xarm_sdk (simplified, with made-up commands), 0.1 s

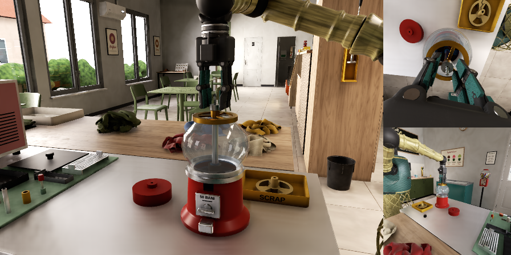R 711 -137 316, 0 0 -100, -78 63 0, 37. Base. Camera 903 513 415, -19 -95 -24, -98 20 -2
arm.set_servo_cartesian([710.9, -136.6, 316.2, -179.9, -0.1, -128.9])
arm.set_gripper_position(279)
base.move(0.0, 0.0, 0.0)

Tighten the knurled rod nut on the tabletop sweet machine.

arm.set_servo_cartesian([710.9, -136.5, 316.0, -179.9, -0.1, -128.8])
